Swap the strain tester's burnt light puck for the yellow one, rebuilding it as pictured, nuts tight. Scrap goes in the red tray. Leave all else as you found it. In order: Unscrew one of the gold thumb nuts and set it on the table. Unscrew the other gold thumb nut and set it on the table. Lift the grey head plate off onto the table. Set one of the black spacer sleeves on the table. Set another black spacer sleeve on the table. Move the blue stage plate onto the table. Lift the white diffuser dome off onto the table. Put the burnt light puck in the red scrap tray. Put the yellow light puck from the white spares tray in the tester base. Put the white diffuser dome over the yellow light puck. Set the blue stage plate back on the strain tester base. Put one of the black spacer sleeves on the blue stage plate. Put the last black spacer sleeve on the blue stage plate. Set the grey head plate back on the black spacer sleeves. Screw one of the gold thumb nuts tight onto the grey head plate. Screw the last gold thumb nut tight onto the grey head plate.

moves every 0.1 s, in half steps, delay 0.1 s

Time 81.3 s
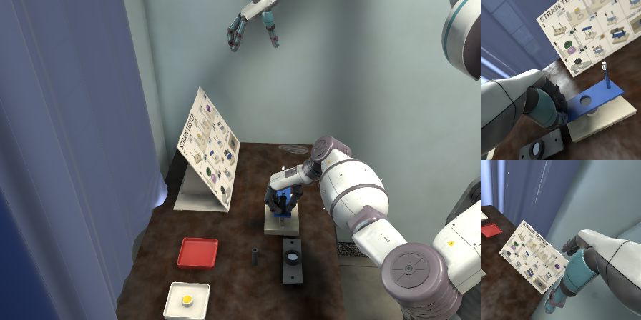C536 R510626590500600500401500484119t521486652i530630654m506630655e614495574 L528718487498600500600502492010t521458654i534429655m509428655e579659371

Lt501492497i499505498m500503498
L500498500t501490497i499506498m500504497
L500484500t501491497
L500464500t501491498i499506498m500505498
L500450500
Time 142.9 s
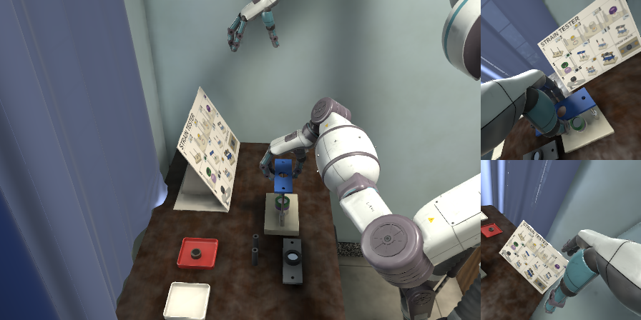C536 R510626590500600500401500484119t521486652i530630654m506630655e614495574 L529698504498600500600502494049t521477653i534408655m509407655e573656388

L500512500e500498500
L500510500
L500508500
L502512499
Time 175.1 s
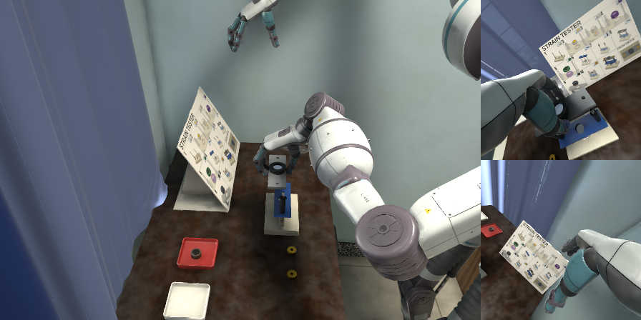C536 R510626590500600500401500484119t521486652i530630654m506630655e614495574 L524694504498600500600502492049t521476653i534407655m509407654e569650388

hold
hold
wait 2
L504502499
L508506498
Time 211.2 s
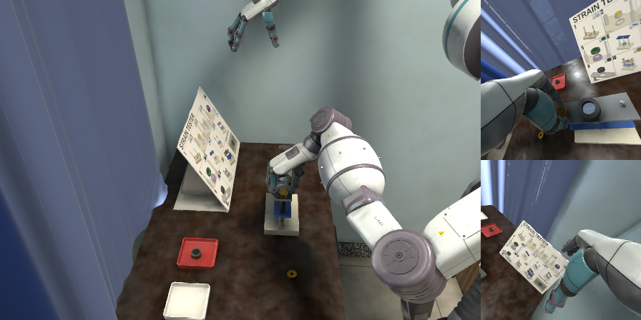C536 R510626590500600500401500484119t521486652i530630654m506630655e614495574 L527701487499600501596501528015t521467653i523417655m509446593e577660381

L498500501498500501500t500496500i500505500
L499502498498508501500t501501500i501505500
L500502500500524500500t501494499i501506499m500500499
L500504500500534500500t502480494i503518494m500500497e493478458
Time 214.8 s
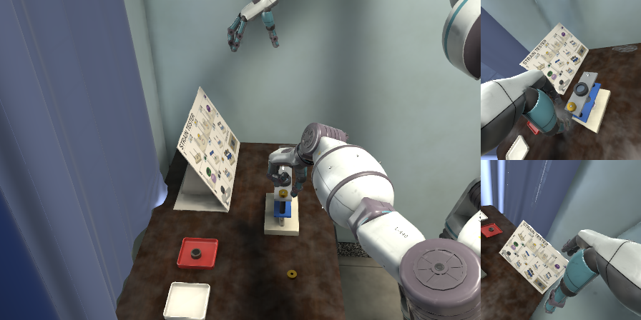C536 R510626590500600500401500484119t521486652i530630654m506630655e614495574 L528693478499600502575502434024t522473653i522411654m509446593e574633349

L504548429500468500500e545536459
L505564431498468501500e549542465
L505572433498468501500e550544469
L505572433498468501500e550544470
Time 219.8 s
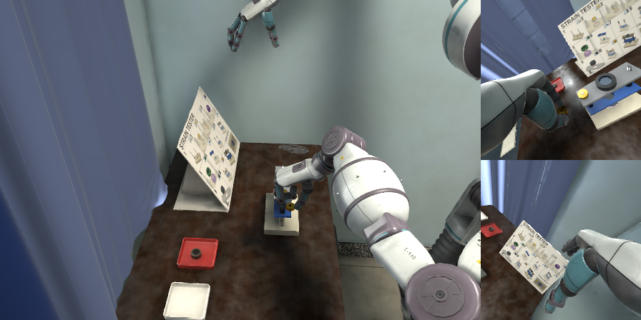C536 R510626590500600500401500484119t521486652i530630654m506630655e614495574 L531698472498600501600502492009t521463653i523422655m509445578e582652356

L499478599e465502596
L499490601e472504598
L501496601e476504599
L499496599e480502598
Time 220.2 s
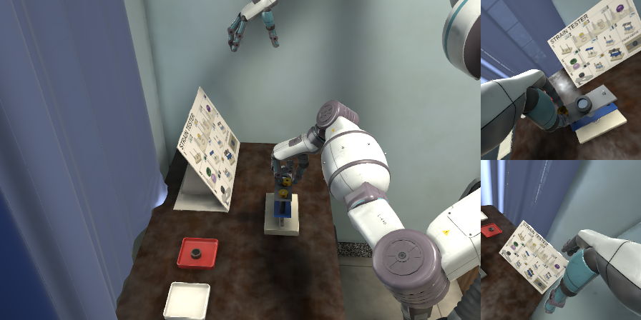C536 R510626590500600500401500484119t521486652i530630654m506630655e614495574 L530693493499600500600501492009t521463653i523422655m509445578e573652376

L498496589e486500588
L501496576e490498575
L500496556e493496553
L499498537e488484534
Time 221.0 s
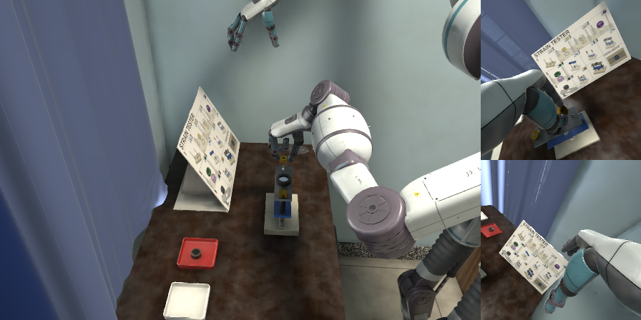C536 R510626590500600500401500484119t521486652i530630654m506630655e614495574 L530692518498600500600502492009t521463653i523422655m509445578e568649400

hold
hold
hold
L501502502
L501506504
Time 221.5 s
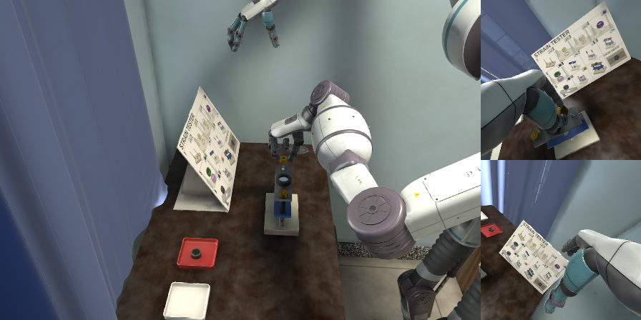C536 R510626590500600500401500484119t521486652i530630654m506630655e614495574 L530692518498600500600502492009t521463653i523422655m509445578e568650400

L502510506
L502510506
L502508506
L501508504t503487496i502512496m500499500
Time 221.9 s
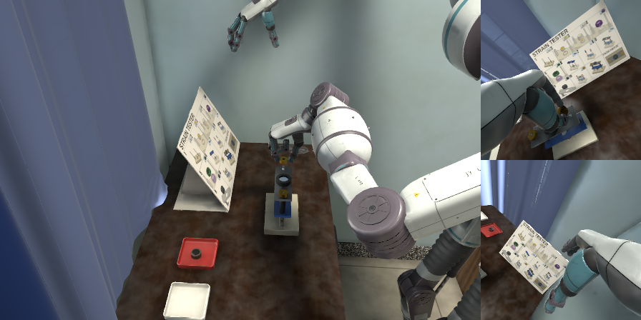C536 R510626590500600500401500484119t521486652i530630654m506630655e614495574 L530694519498600500600502492009t521463653i523422655m509445578e568650401

L501510504
L501510504
L501510502
L498510501
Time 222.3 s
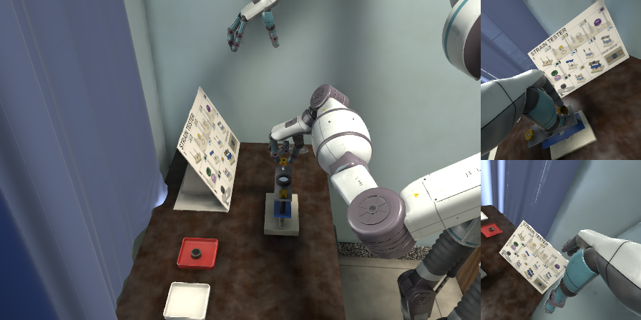C536 R510626590500600500401500484119t521486652i530630654m506630655e614495574 L530696520498600500600502492009t522462653i523422654m509444578e569651402

L498512501
L500512500
L502512499
L500510500
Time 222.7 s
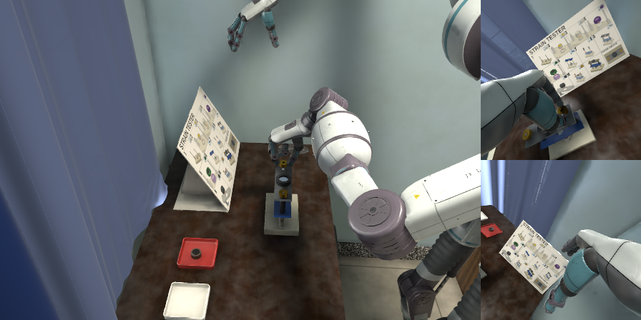C536 R510626590500600500401500484119t521486652i530630654m506630655e614495574 L530698520498600500600502492009t522462653i523422654m509444578e569652402

L500512500
L500512500
L500510500e499498498
L500498500
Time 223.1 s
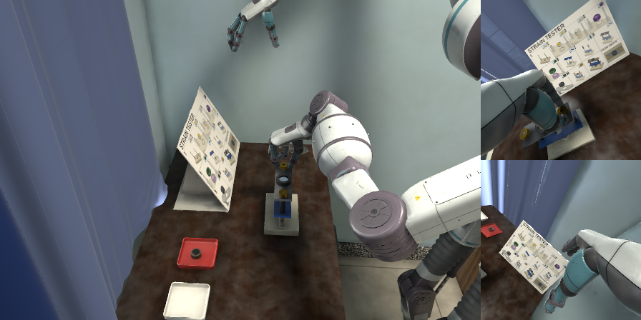C536 R510626590500600500401500484119t521486652i530630654m506630655e614495574 L530701520498600500600502492009t522463653i523422654m509444578e570654402

hold
hold
hold
hold
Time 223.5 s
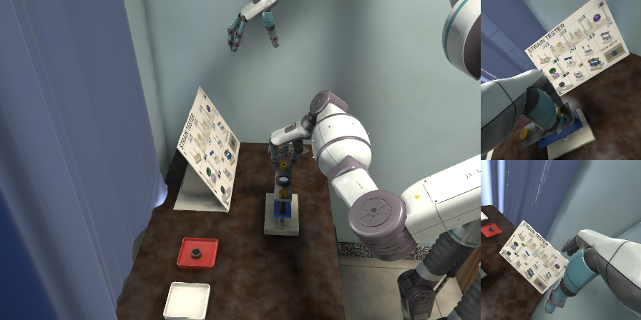C536 R510626590500600500401500484119t521486652i530630654m506630655e614495574 L530700520498600500600502492010t522463653i523422654m509444578e570653402

hold
L500502500t501489498i501510498
L500504500t500496499i500504499
Lt500501500i500499500
L499504498
L507504486t500501500
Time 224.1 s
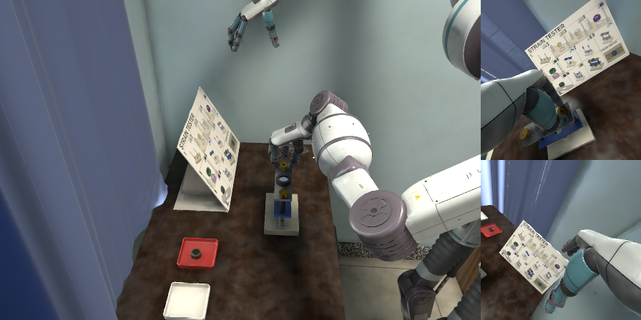C536 R510626590500600500401500484119t521486652i530630654m506630655e614495574 L530701520498600500600502492011t522464653i523420654m509444578e570653402

L511502479t500501500i500499500
L513500509
L508500546i500503499
L492498548
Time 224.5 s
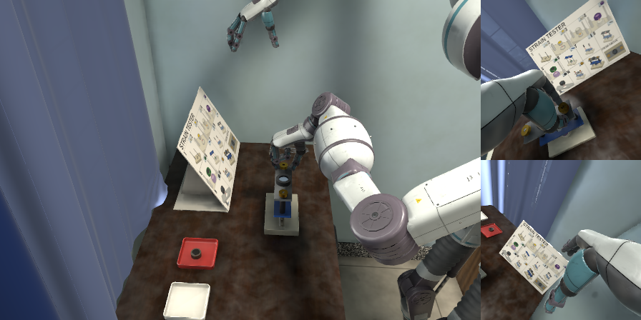C536 R510626590500600500401500484119t521486652i530630654m506630655e614495574 L532701520498600500600502492015t522465653i522415655m509444578e571654401

L474500519i501506499
L473500476500498500500t500501500i500501500m500501503
L488500445i500498500m500501507e497498449
L510500450t497500500
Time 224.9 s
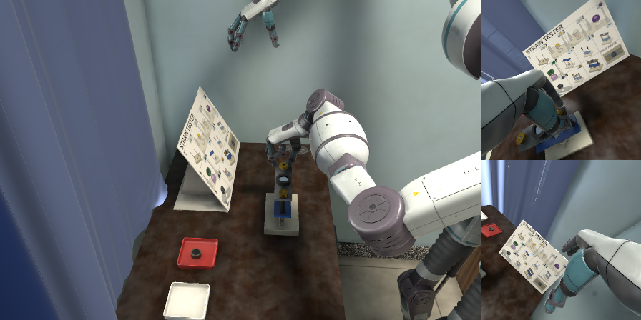C536 R510627591500600499401500484119t521486652i530630654m506630655e614495574 L528701521499600500600501492016t526469653i523420654m509445580e570654405

L525500477t495496499m500501505
L525500526i500499501m500500503
L511502557t500499500m500501504
L491500552t501500500i500501500m500501504
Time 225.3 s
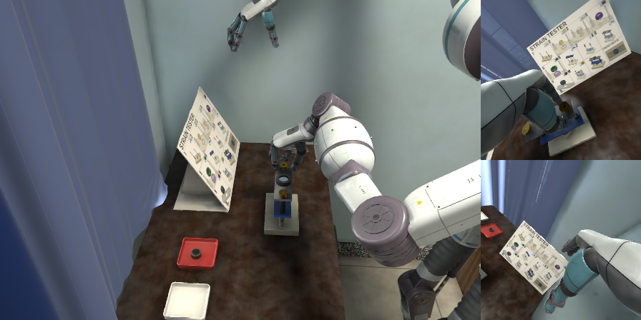C536 R510626589500600500401500484119t521486652i530630654m506630655e614495574 L532701519498600500600502493016t521466653i523415655m509446587e571655401

L474500519m499500503e492486517
L472498472m499500503e491488473
L487498441e498496445
L512502449t497499500m500500502
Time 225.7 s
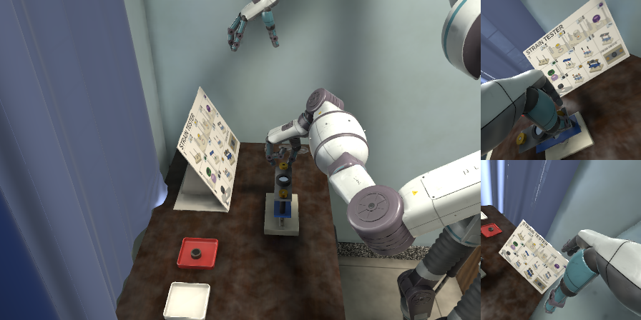C536 R510626591500600499401500484119t521486652i530630654m506630655e614495574 L528701521499600500600501492018t526470654i523417655m508446591e570653405

L526500481t495496499m500499501
L528502528t498498500
L511502557t500499500
L488500551i500501500
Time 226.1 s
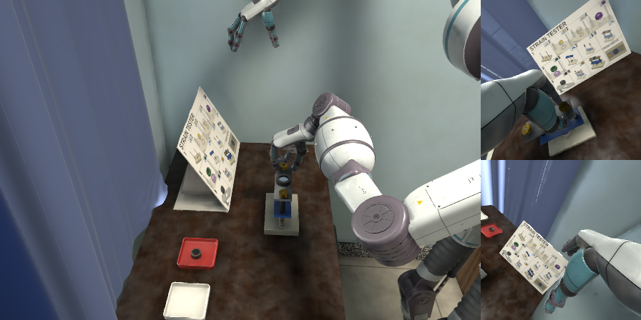C536 R510626590500600500401500484119t521486652i530630654m506630655e614495574 L532701519498600500600502493017t521467653i522415655m508446592e571655401

L474500519e492486517
L474498472e491488473
L487498441m500500501e498498445
L510502450t497499500
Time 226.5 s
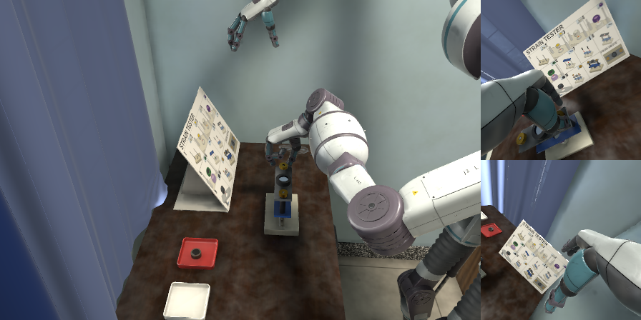C536 R510626591500600500401500484119t521486652i530630654m506630655e614495574 L528701521499600500600501492019t525470654i523417655m508445592e570653405

L526500481t496496499
L528502528
L513502557
L488500551e493490545
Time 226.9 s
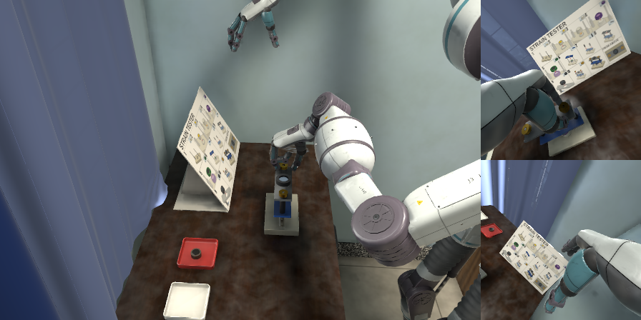C536 R510626590500600500401500484119t521486652i530630654m506630655e614495574 L532701519498600500600502493017t521467653i522414655m508446593e571655401

L472500518
L472498470
L489498441
L512500449
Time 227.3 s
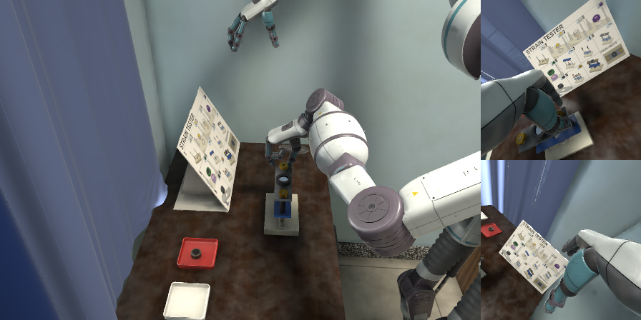C536 R510626591500600499401500484119t521486652i530630654m506630655e614495574 L528701521499600500600501492019t525471654i523416655m508446593e570653405

L526500481e503504481
L526502528e500500525
L511502557e499496552
L490500550
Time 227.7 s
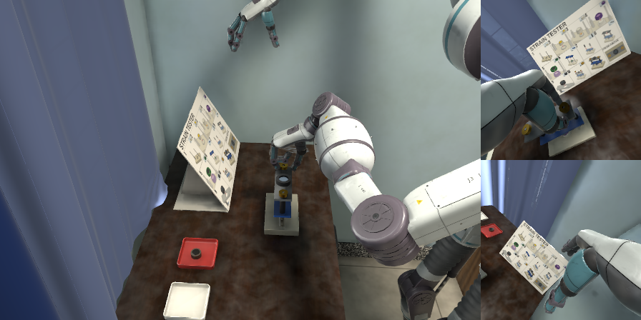C536 R510626590500600500401500484119t521486652i530630654m506630655e614495574 L532701519498600500600502493017t521467653i522414655m508445593e571654401

L473500517
L472498470
L487500441
L510500450t498498500
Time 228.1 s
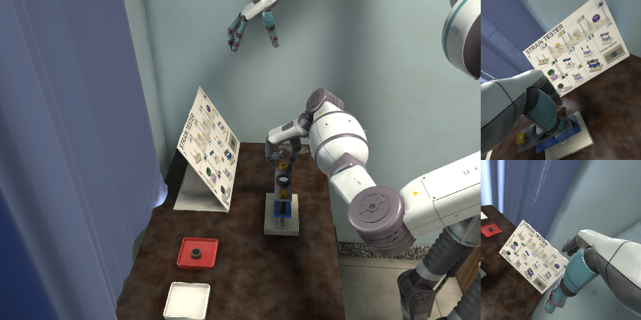C536 R510626591500600499401500484119t521486652i530630654m506630655e614495574 L528701521499600500600501492020t524471654i523416655m508445593e570653405

L526500481t497495499e501504479
L528500528e498500523
L511502557
L488500549t501500500
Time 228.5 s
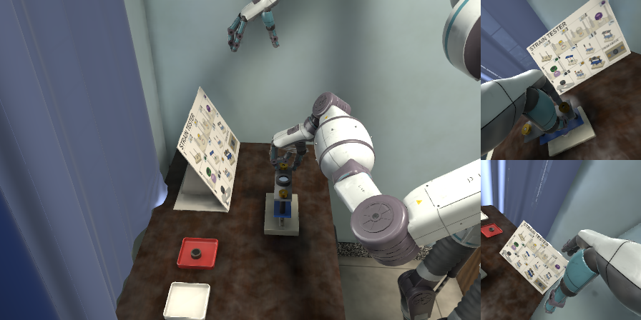C536 R510626590500600500401500484119t521486652i530630654m506630655e614495574 L532701520498600500600502493016t521467653i522414655m508445593e571655401

L473500517
L474498472
L489500441t500501500e498496445
L509500448
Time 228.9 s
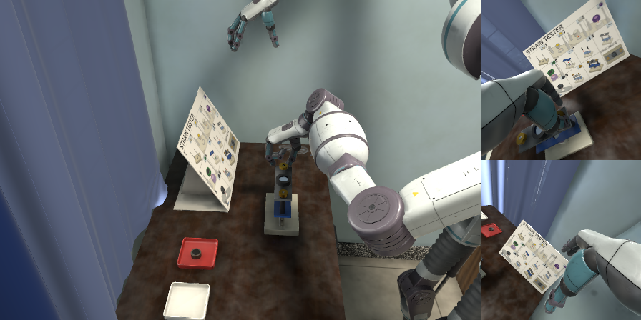C536 R510626591500600500401500484119t521486652i530630654m506630655e614495574 L528701521499600500600501492018t526470654i523416655m508445593e570654405

L524500481t495496500
L528502528t498498500
L513502557t500499500
L490500548
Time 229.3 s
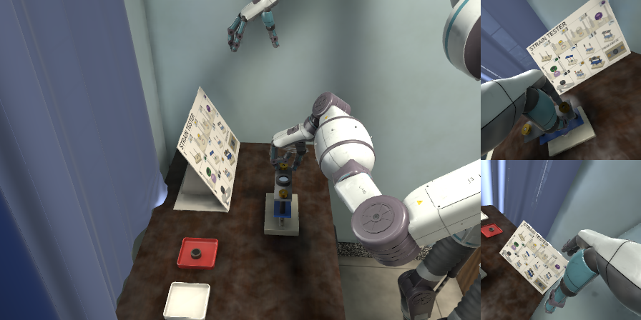C536 R510626590500600500401500484119t521486652i530630654m506630655e614495574 L532701519498600500600502493017t521467653i522414655m508445593e571655401

L473500517e492488517
L472498472e491488473
L487498441e498496445
L510502450
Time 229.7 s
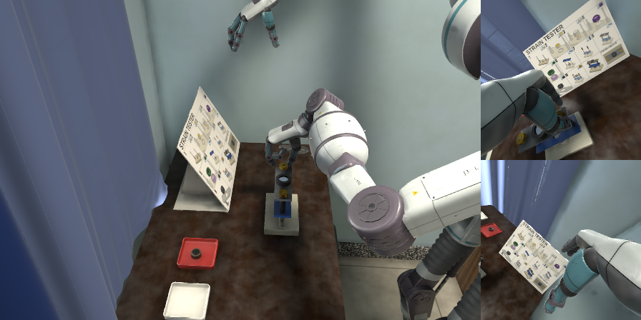C536 R510626591500600500401500484119t521486652i530630654m506630655e614495574 L528701521499600500600501492019t525470654i523416655m508445593e570653405

L526502481t496495499
L528502528
L512500553t500499500
L496500532
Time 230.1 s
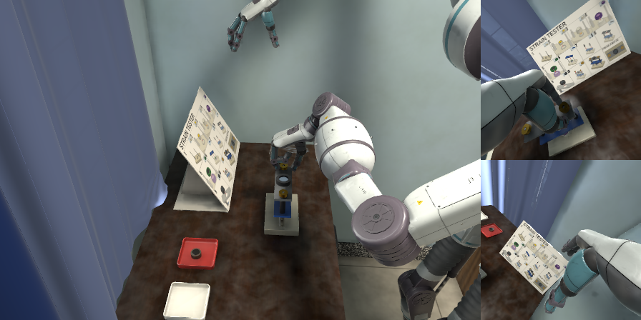C536 R510626590500600500401500484119t521486652i530630654m506630655e614495574 L532701520498600500600502493017t521467653i522414655m508445593e571655401

L486500495t500501500
L486500479e493492481
hold
hold
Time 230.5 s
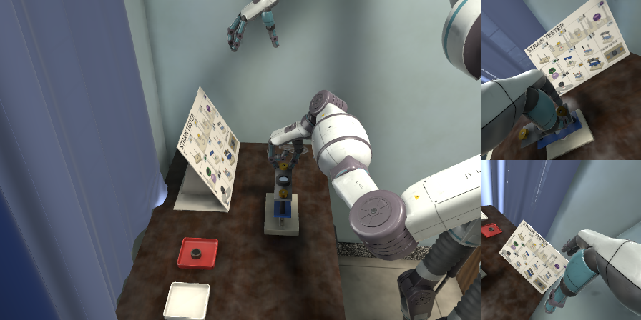C536 R510626590500600500401500484119t521486652i530630654m506630655e614495574 L530701520498600500600501492016t521467653i523416655m508445593e571654403

hold
hold
hold
hold
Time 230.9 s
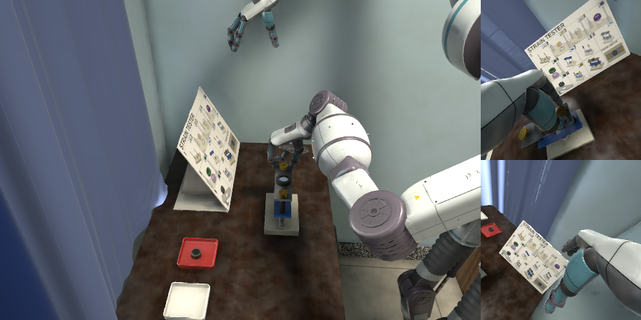C536 R510626591500600500401500484119t521486652i530630654m506630655e614495574 L530701520499600500600501492016t521468653i523416655m508445593e570654403

hold
hold
hold
L507500486
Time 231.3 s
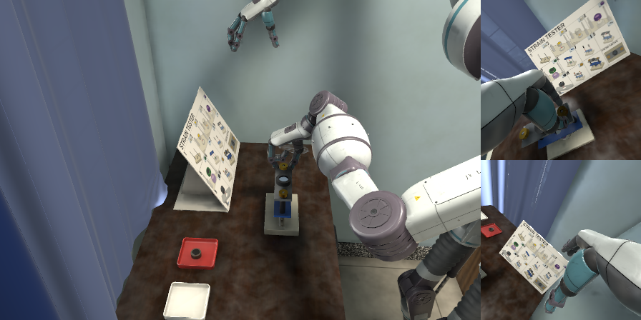C536 R510626590500600500401500484119t521486652i530630654m506630655e614495574 L530701520499600500600501492016t521468653i523416655m508445593e570654403

L514498476500502500500
L514500507
L507500544
L489500546
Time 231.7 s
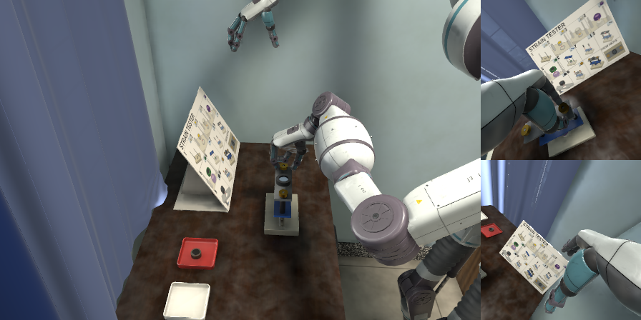C536 R510626590500600500401500484119t521486652i530630654m506630655e614495574 L532701520498600500600502492018t521468653i522414655m508445593e571655401

L472500520i500504499e492486518
L473500476i500501500e492488475
L487498443e499498447
L512500449t498498500e504508453
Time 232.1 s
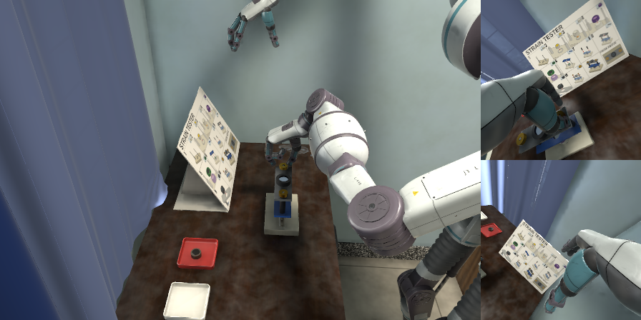C536 R510627591500600499401500484119t521486652i530630654m506630655e614495574 L528701521499600500600501492019t524471654i523417655m508445593e570653405

L526500479t497495499e506508482
L528502528e503506526
L513502557t500499500e499500554
L488500551
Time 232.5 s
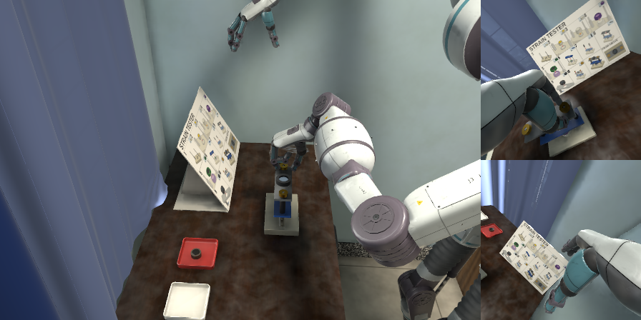C536 R510626589500600500401500484119t521486652i530630654m506630655e614495574 L532701519498600500600502492017t521467653i522414655m508445593e571655400

L472500520
L474498472
L489498441
L510500450e503504454
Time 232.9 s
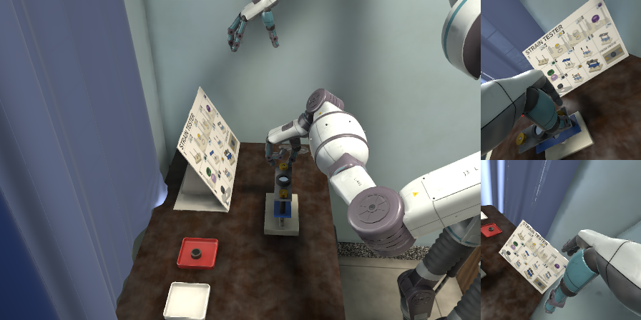C536 R510626591500600499401500484119t521486652i530630654m506630655e614495574 L528701521499600500600501491019t525470654i523416655m508445593e570654405

L526500481t496496499e503504481
L526500528e502504524
L511502557t500499500e499500554
L490500550e496492547
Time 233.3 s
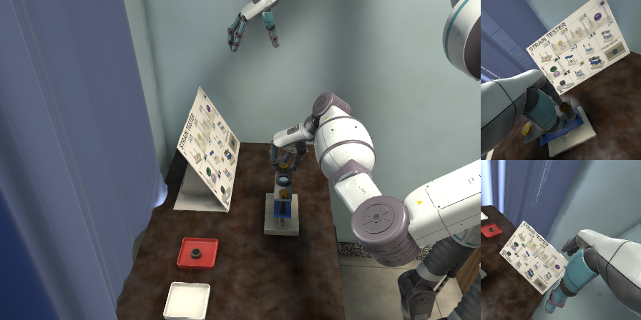C536 R510626590500600500401500484119t521486652i530630654m506630655e614495574 L532701519498600500600502492017t521467653i522414655m508445593e571655400

L473500517t501500500
L472498470
L487500441
L510502450t497499500
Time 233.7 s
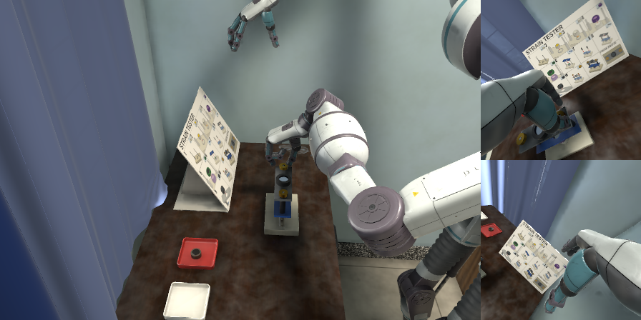C536 R510626591500600500401500484119t521486652i530630654m506630655e614495574 L528701521499600500600501492019t526470654i523416655m508445593e570653405

L526500481t495495499e503504481
L528500528t498498500e500500525
L511500557t500499500e498498554
L490502550t501500500e496494549
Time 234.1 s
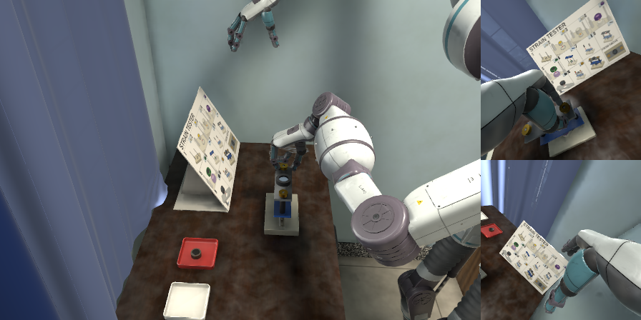C536 R510626590500600500401500484119t521486652i530630654m506630655e614495574 L532701519498600500600502492017t520467653i522414655m508445593e571655400

L473502517
L472498470
L489498441
L512500449
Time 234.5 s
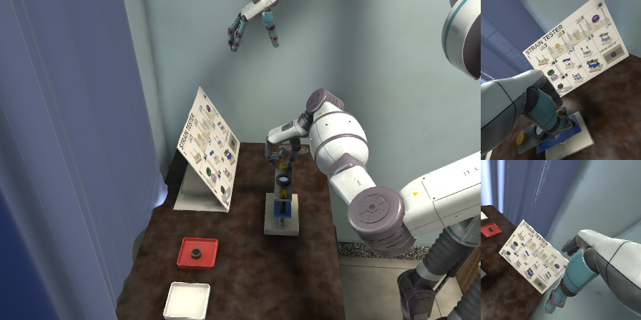C536 R510626591500600499401500484119t521486652i530630654m506630655e614495574 L528701521499600500600501492019t525470654i523416655m508445593e570653405

L526500481t496496499e504504483
L526502528e501502527
L511502557e498498554
L490502550
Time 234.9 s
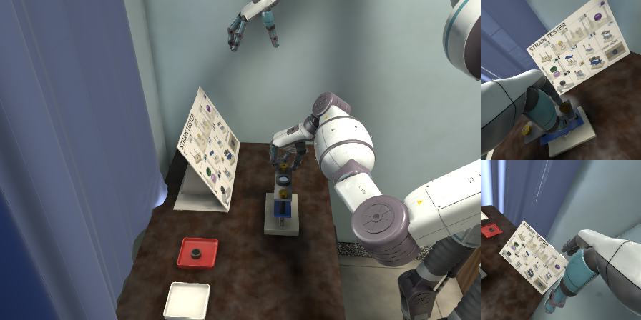C536 R510626590500600500401500484119t521486652i530630654m506630655e614495574 L532701519498600500600502492017t521467653i522414655m508445593e571655400

L472500518t501500500
L472498470
L489498441
L512500449t497499500e503504454
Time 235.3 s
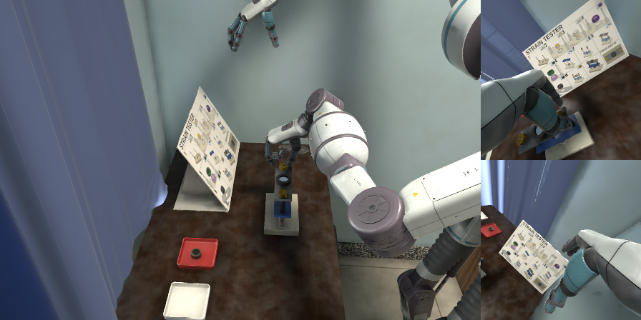C536 R510626591500600500401500484119t521486652i530630654m506630655e614495574 L528701521499600500600501491019t526471654i523416655m508445593e570654405

L526500481t495495499e503502481
L526502528t498498500e503504526
L513502557t500499500e499500554
L490502550
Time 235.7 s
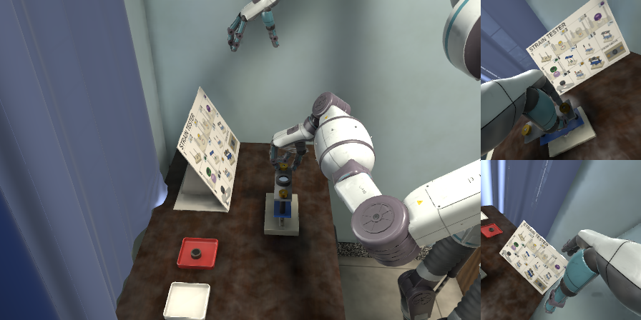C536 R510626590500600500401500484119t521486652i530630654m506630655e614495574 L532701520498600500600502492017t521467653i522414655m508445593e571655400

L472500518t501500500
L474498470
L489498441
L510500450e503504454
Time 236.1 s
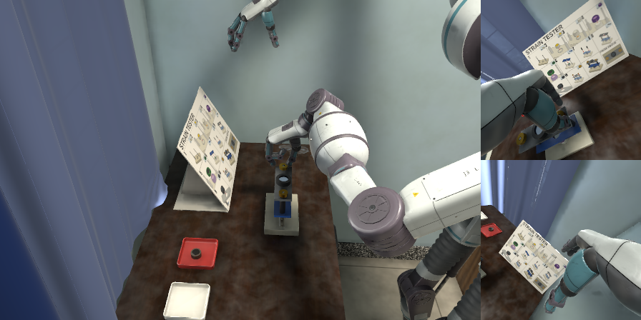C536 R510626591500600500401500484119t521486652i530630654m506630655e614495574 L528701521499600500600501491019t525470654i523416655m508445593e570654405

L526500481t496496499e501502481
L526500528e502502524
L513502557e499500554
L490500550
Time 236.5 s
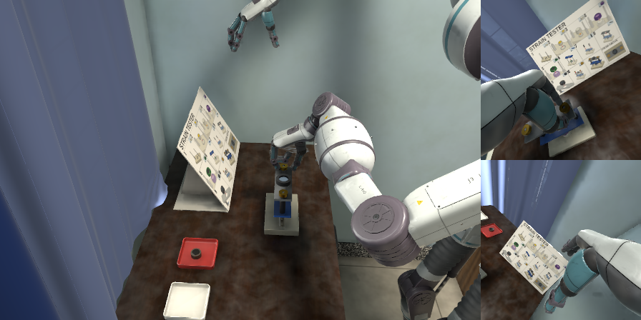C536 R510626590500600500401500484119t521486652i530630654m506630655e614495574 L532701519498600500600502492017t521467653i522414655m508445593e571655400

L473502517
L472498470
L487498441
L510500450t498499500
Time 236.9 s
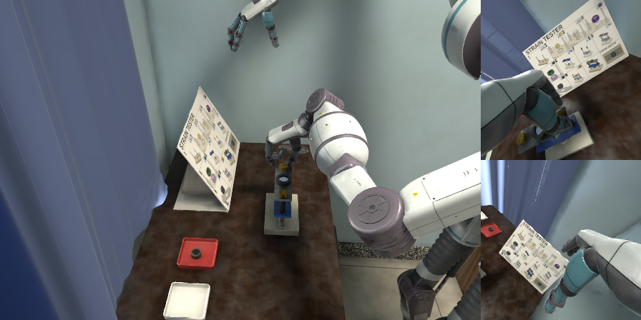C536 R510626591500600499401500484119t521486652i530630654m506630655e614495574 L528701521499600500600501491019t525470654i523416655m508445593e570654405

L526502481t497496499e503504481
L528502528e500500525
L511500557e498498554
L490500550e496494547
